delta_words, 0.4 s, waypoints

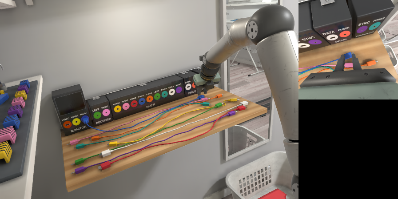R 192 443 1010, -12 84 53, 98 1 22, 22. Base. Camera 482, -6 40 91, 99 15 0

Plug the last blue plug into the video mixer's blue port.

R left 2 away 4 tipnear 1 cw 25 B500500500
